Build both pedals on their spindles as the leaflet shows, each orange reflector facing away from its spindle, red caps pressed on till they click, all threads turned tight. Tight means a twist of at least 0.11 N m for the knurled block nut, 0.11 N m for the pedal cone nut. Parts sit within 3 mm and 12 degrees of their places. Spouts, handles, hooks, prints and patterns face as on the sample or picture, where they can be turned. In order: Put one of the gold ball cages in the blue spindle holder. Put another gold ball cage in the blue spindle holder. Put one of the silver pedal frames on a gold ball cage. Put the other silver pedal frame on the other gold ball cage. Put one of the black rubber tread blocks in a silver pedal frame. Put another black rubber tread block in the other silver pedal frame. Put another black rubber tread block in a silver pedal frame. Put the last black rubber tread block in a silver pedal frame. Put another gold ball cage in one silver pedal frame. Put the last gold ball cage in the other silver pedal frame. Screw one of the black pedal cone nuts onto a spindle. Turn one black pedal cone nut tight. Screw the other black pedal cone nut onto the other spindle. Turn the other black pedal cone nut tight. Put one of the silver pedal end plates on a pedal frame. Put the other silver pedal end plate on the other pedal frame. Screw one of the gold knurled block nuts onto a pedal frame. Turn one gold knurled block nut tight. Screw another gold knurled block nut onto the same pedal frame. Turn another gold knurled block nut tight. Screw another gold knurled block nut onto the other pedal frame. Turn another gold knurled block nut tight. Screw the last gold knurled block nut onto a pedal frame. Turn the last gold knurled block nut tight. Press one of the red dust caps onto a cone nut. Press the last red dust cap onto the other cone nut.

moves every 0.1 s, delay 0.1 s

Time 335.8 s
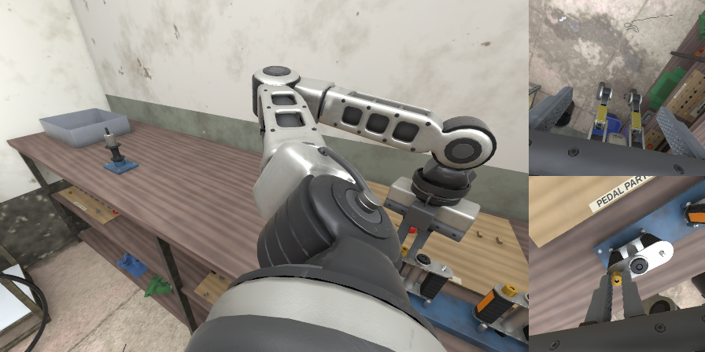C531 R567582318500600500558500419014e505518354 L393527229500600500527500596110e428484167 E426532

R500500500500554500500
R500500499500554500500
R499500499499554500500e500507501
R499500500499554500500
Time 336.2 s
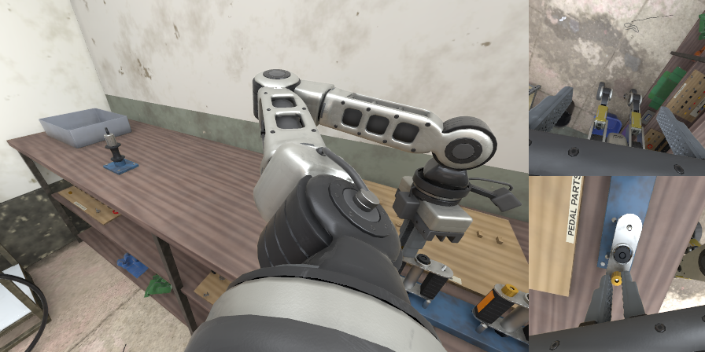C531 R567582318499600500480500402014e505519355 L393527229500600500527500596110e428484167 E426532

R500500500500554500500
R500500500500554500500
R500500500499554500500
R500500500499554500500
